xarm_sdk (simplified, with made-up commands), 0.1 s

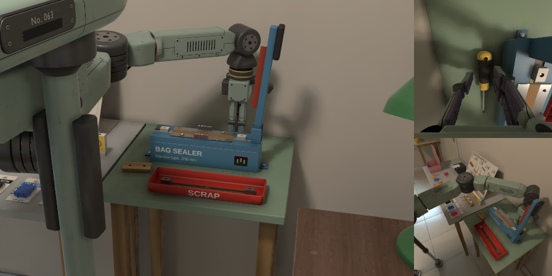R 855 -174 60, 0 0 -100, -99 -12 0, 42. Base. Camera -449 -498 642, 87 27 -41, 31 -95 3
arm.set_servo_cartesian([855.0, -174.4, 60.3, -179.7, 0.0, -83.0])
arm.set_gripper_position(294)
base.move(0.0, 0.0, 0.0)

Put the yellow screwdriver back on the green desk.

arm.set_servo_cartesian([855.0, -174.4, 102.3, -179.8, 0.1, -83.0])
